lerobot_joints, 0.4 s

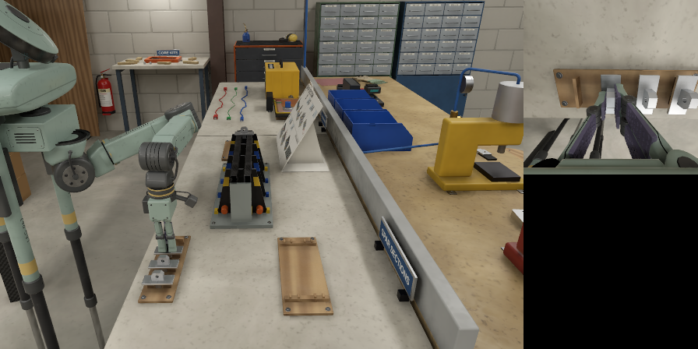R joints -29 107 78 122 70 91 -95, 543 -223 51, 0 0 -100, 0 -100 0, 11. Torso joints 610. Base. Camera 784 -1103 643, 1 91 -41, 100 -1 -1
{"j1.pos": -29.3, "j2.pos": 106.7, "j3.pos": 78.0, "j4.pos": 122.4, "j5.pos": 69.5, "j6.pos": 91.0, "j7.pos": -95.2, "grip.pos": 9, "t1.pos": 610.4, "forward.pos": 0.0, "left.pos": 0.0, "turn_left.pos": 0.0}

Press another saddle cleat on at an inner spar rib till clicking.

{"j1.pos": -31.3, "j2.pos": 108.3, "j3.pos": 74.3, "j4.pos": 120.8, "j5.pos": 66.3, "j6.pos": 93.5, "j7.pos": -93.0, "grip.pos": 0, "t1.pos": 610.4, "forward.pos": 0.2, "left.pos": -0.3, "turn_left.pos": 0.0}
